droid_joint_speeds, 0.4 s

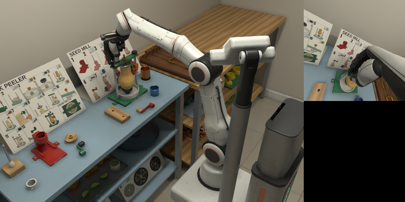R joints 2 10 73 -30 71 0, 703 -35 246, 2 2 -100, 95 -32 2, 17, tips 20 47 176, 34 86 177, 9 86 177, -14 61 79, -31 59 72. Torso joints 334. Base. Camera -325 853 985, 53 -60 -59, -77 -64 -4

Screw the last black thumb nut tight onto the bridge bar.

[-0.26, 0.18, -0.23, -0.91, 0.61, 1.04, 0.98, 0.000, 0.000, 0.000, 0.000, 0.000, 0.000, 0.000, 0.000, 0.000, 0.000, 0.000, 0.000, 0.000, 0.000, 0.000, 0.000, 0.000, 0.000, 0.000]
